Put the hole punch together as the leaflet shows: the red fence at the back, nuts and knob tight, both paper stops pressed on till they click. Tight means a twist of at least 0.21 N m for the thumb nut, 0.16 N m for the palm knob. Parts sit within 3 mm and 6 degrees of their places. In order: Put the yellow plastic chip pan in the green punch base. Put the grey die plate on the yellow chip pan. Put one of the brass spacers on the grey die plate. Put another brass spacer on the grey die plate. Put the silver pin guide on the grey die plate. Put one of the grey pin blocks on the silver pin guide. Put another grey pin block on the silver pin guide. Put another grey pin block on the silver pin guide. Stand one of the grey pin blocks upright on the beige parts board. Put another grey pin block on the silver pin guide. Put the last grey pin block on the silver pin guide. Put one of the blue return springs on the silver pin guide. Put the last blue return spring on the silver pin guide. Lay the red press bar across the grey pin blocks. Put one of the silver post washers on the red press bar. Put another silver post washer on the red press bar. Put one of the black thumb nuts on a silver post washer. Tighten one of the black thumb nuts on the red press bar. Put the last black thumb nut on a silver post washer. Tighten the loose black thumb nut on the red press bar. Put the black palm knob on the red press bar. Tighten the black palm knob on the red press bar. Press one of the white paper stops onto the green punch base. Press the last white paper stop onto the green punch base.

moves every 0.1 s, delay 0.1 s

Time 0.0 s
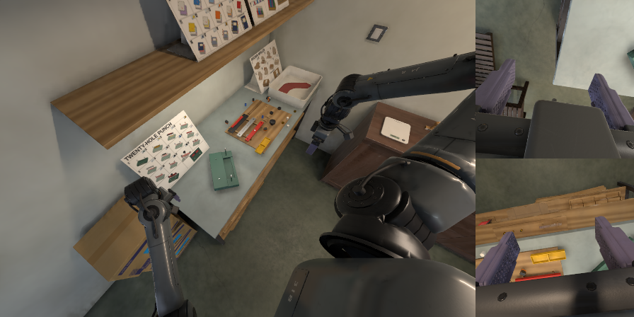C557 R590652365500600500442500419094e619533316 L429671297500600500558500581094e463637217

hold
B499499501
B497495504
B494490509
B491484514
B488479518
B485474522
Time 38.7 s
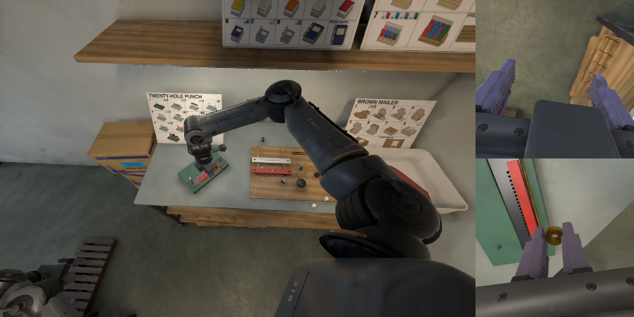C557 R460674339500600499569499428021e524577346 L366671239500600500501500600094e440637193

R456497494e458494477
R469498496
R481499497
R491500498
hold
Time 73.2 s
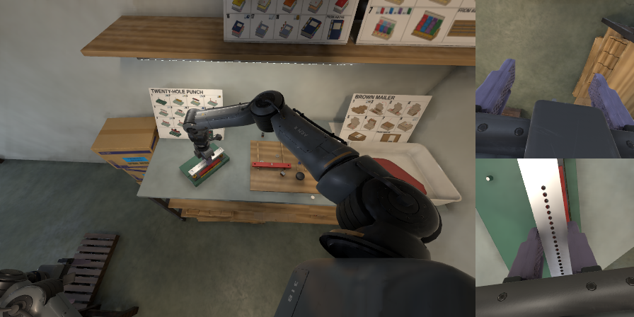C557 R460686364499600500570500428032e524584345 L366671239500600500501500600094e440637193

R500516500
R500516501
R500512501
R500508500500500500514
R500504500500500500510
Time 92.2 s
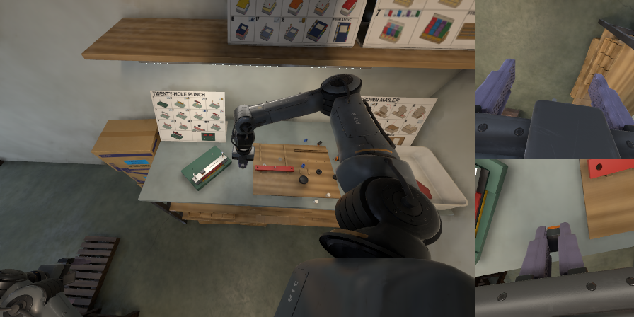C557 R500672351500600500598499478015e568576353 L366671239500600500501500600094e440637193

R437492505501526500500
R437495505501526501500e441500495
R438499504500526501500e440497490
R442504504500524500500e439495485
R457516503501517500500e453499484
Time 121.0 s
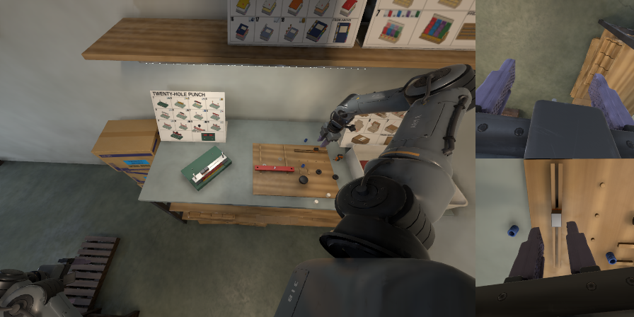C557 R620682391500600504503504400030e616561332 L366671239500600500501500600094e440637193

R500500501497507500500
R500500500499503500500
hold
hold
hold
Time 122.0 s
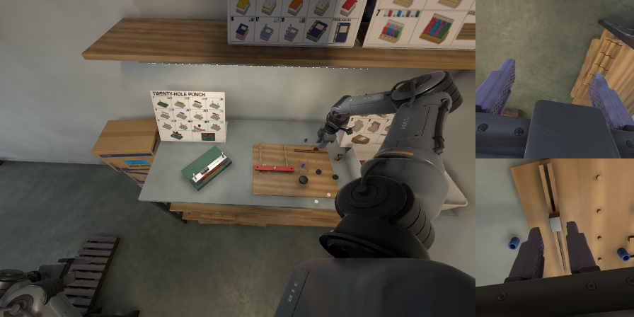C557 R620690391504600502494502400030e613568336 L366671239500600500501500600094e440637193

R500522501
R500515501
R501510500
R501505500
hold
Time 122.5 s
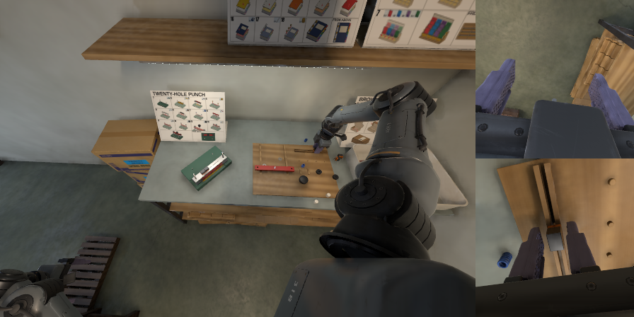C557 R620700391504600502494502400030e610574338 L366671239500600500501500600094e440637193

hold
R499500500500500500470
hold
R500500500
hold
hold
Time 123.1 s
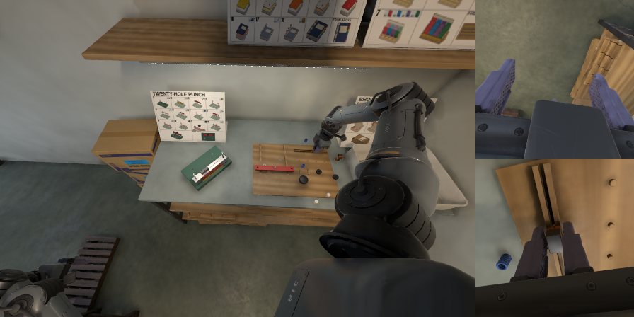C557 R620700391504600502494502400016e610574338 L366671239500600500501500600094e440637193

hold
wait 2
R500488500
R498474499
R492464494500499500500
R480463486500497500500e518471483
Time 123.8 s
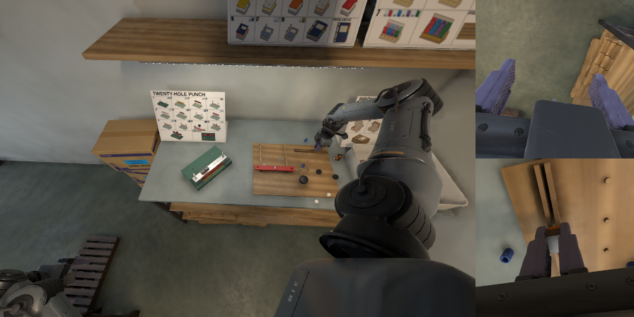C557 R619692391504600503494503400015e613566335 L366671239500600500501500600094e440637193

R465474475499495500500e515476484
R453488466499493500500
R447495462499492500500
R446495463499492501500
R445495465499492501500
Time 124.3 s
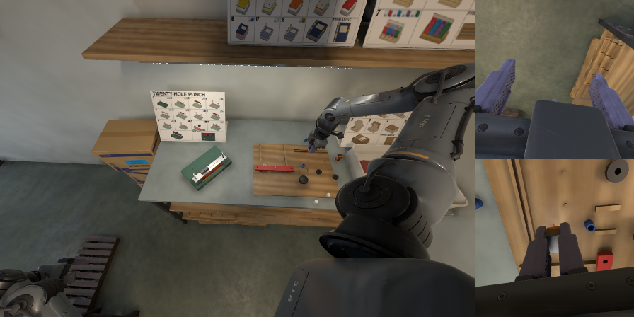C557 R597682375504600503506502400015e618556329 L366671239500600500501500600094e440637193

R444495468499492500500
R442495473499491500500
R439494478499490501500
R437494483499490501500
R437494486499491500500
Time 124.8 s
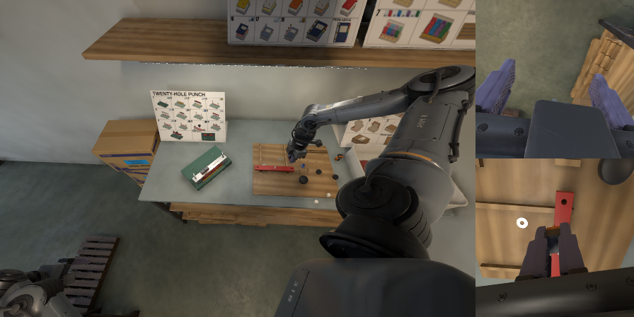C557 R565679360503600502523501403015e613564335 L366671239500600500501500600094e440637193

R437493486499491500500
R436493486499490501500
R437494487499490501500
R437494487499491500500e454534519
R436493487500491500500e447530517
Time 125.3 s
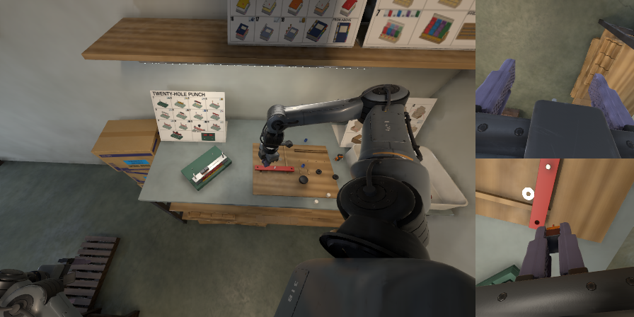C557 R530675353501600501540500409015e594583346 L366671239500600500501500600094e440637193

R436493489500490500500e444519515
R436494494500490500500e440506513
R436494501500490501500e437491511
R436495508499490501500e437483507
R438495514500491501500e437479502
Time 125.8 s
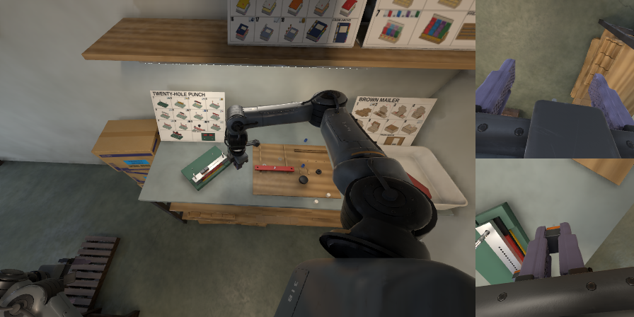C557 R494672350501600500557500418015e560584353 L366671239500600500501500600094e440637193

R438496517500491501500e435477496
R442500518500491501500e439478490
R458513514501493501500e452492489
R476526508501496501500
R491528502
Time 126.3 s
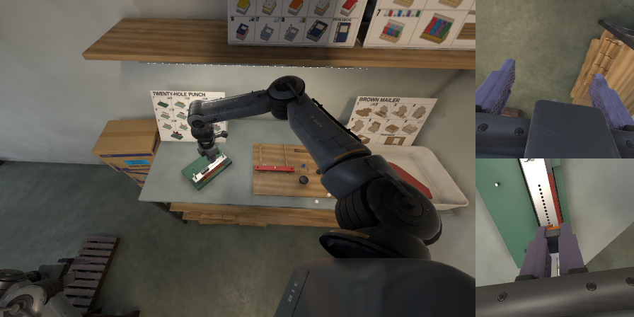C557 R466674359500600500569500427015e531577349 L366670239500600500501500600094e440637193

R498520500
R501511500500500500500
hold
hold
hold
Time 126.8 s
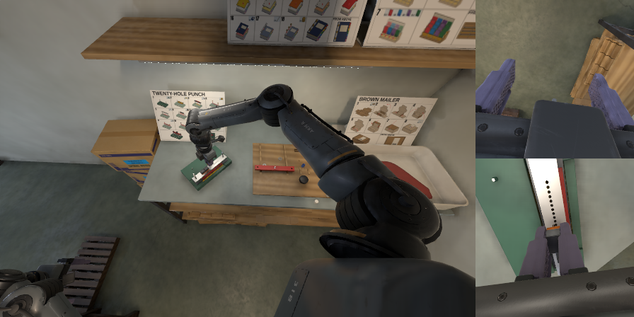C557 R464681359500600500569500428015e530580348 L366670239500600500501500600094e440637193

R500501500
R500503500
R500505500499500500500
R501506500
R500505500
R500505500500500501500
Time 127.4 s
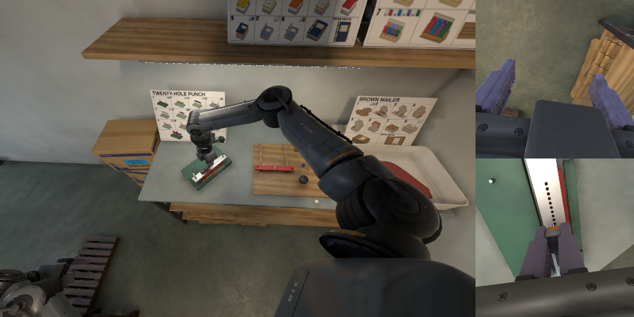C557 R465684359500600499569500428015e529582347 L366670239500600500501500600094e440637193

R500505500
R500505500
R500505500
R500505500
R500505500
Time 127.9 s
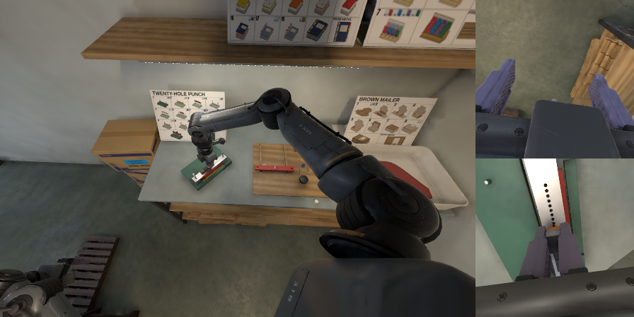C557 R465687359499600499569500428015e529584347 L366670239500600500501500600094e440637193

R500505500
R500505500
R500505500
R500505500
R500500500
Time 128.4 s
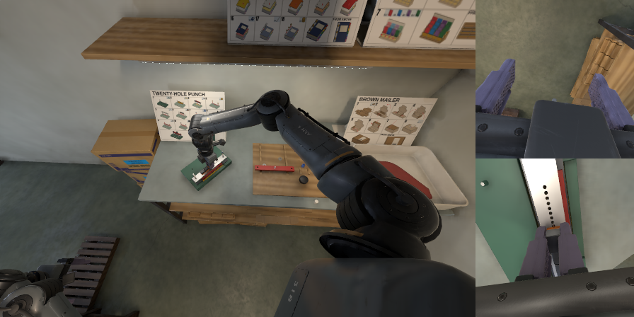C557 R465688359499600499569500428015e529584347 L366671239500600500501500600094e440637193

hold
hold
hold
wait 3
R500502500
R500503501
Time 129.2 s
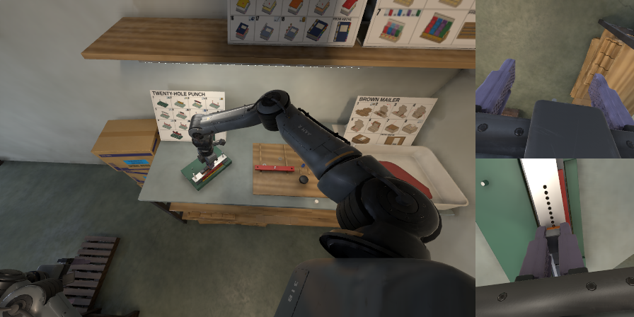C557 R464688359499600499569500428015e529584347 L366670239500600500501500600094e440637193

R500504500
R500506500
hold
R500500499
hold
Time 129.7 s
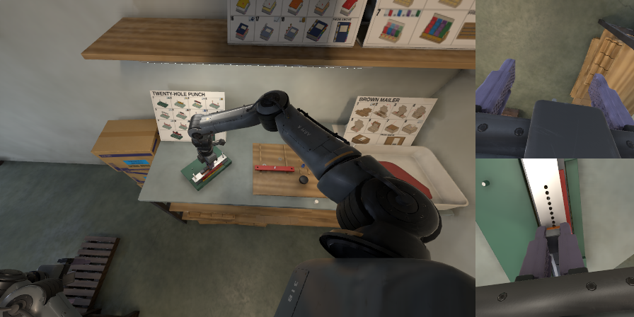C557 R464688359499600499569500428015e529584347 L366671239500600500501500600094e440637193

hold
hold
hold
hold
R501500501
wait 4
R502501500
R502501501
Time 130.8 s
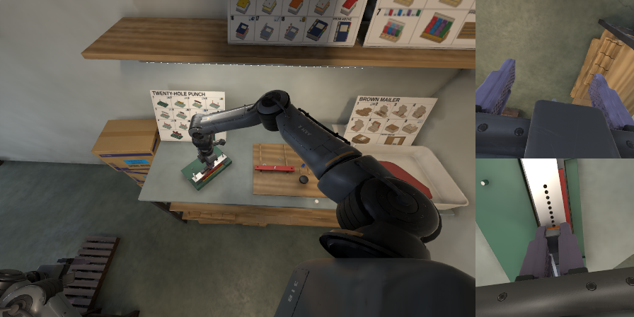C557 R464688359499600499569500428015e529585347 L366670239500600500501500600094e440637193

hold
R501500502
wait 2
R500501501
hold
R501500500500500500500
hold
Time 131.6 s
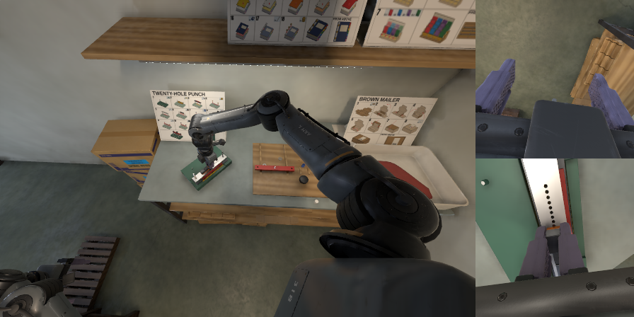C557 R464688359499600499569500428015e529585347 L366670239500600500501500600094e440637193

R502501500
R501502500
R501503501
hold
R502502501
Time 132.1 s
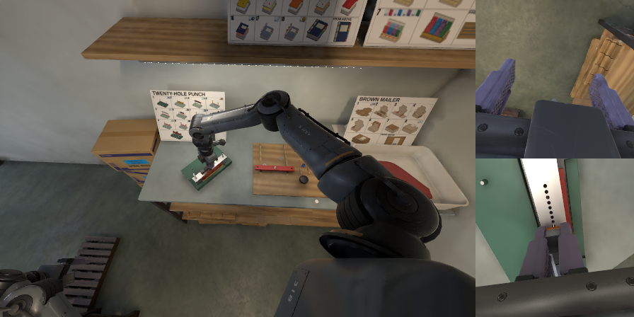C557 R464689359498600499569500428015e529585347 L366670239500600500501500600094e440637193

hold
hold
hold
R502501501
R502502501
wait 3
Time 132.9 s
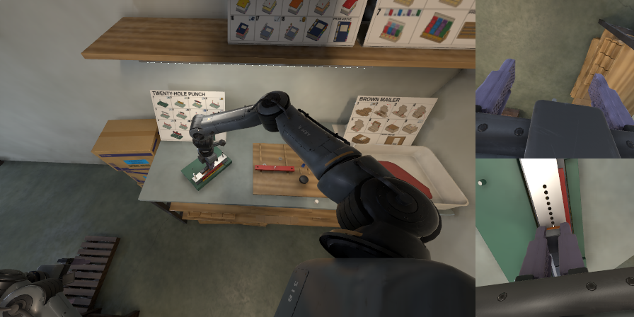C557 R464689359498600499569500428015e529585347 L366670239500600500501500600094e440637193

R502501501500500499514
R502501501500500499511
hold
R501500501
hold
hold
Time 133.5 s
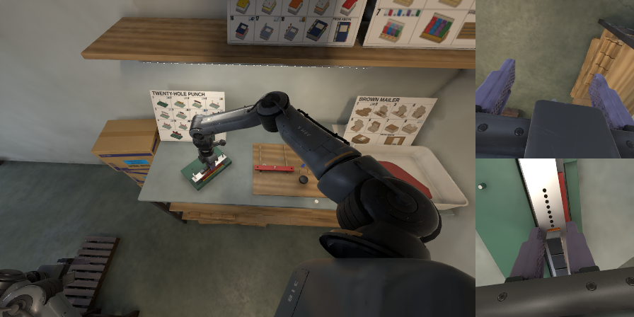C557 R465690359499600499569500428026e529585347 L366670239500600500501500600094e440637193

R500493500
R500482500
R502471501
R507462501500501500500
R523466503500504500500
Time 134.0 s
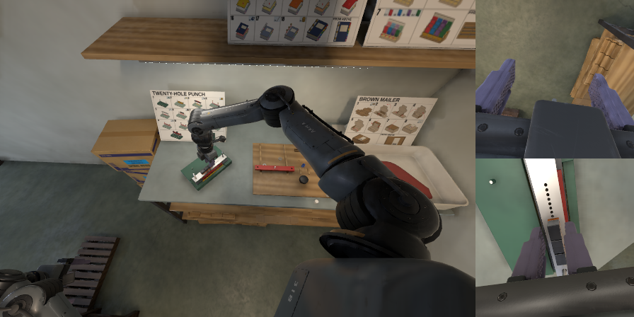C557 R466678359499600499569500428026e533579349 L366670239500600500501500600094e440637193

R544482505500507499500
R560496506500510499500
R564501506500511500500e561496508
R563503507499510500500e559496503
R562505507499510500500e558498498
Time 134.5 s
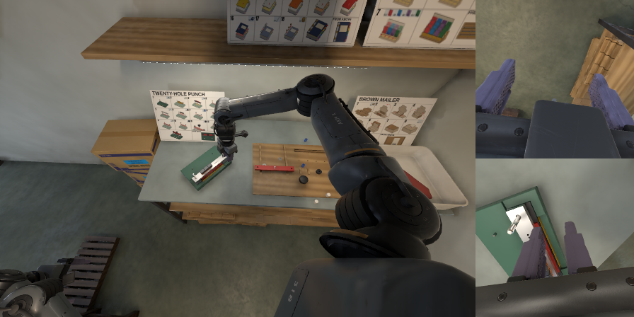C557 R496674363499600499555500417026e563576354 L366671239500600500501500600094e440637193

R562506507500510499500
R563507507500510499500
R563507506500510500500
R562507507500510500500
R562507507500510500500
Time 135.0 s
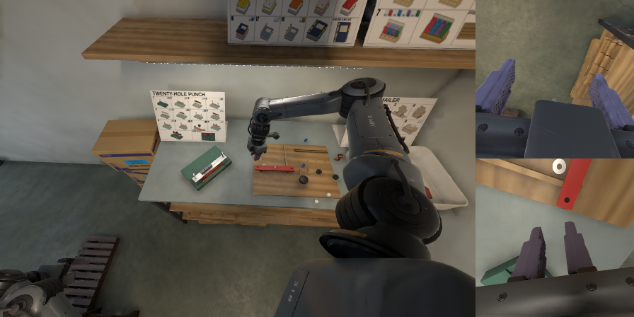C557 R531677366499600500538500408026e594576347 L366671239500600500501500600094e440637193

R562507507500510500500
R562507507500511500500
R562507507500511499500
R562506507500510499500e535497473 Le499500500
R562506507500510500500e532498473
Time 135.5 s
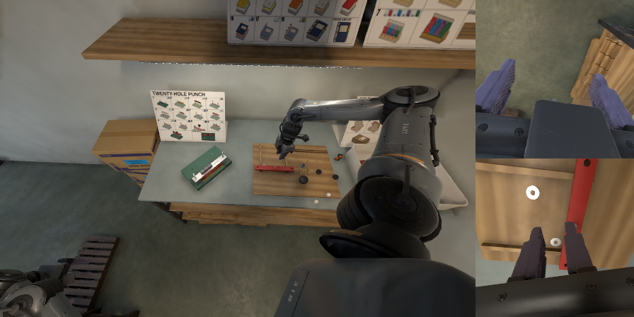C557 R565681370500600500519500402026e616573333 L366671239500600500501500600094e440637193

R562507506500510500500e527497474
R563507507500510500500e522495477
R562507507500510500500e517496479
R560507507500510500500e515498483
R556506506500509500500
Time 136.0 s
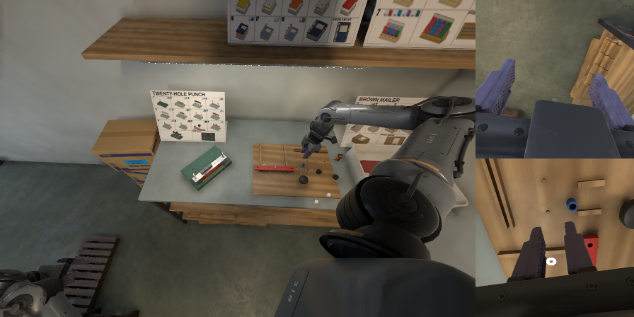C557 R599685373499600499500499400026e628571321 L366671239500600500501500600094e440637193

R548504505501508499500
R536503504501506499500
R523503503500504500500
R513502502500503500500
hold
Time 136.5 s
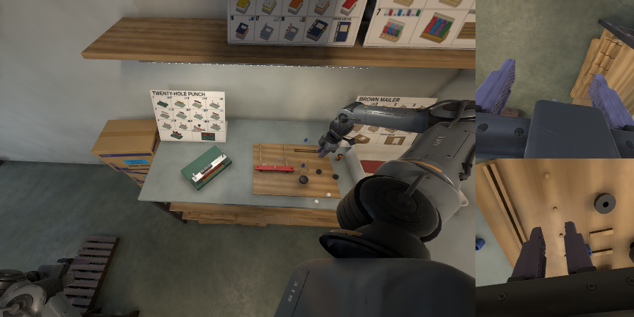C557 R617686375500600500489500401026e630570318 L366670239500600500501500600094e440637193

R501500500
hold
hold
B497497500
B488490500
B476480500
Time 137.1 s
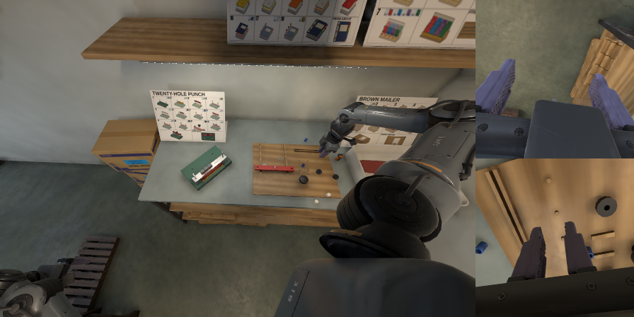C557 R616687375499600500489500401026e630571318 L365670239500600500501500600094e440637193

B467471500
B462466500
B462467500
B467472500
B477480500
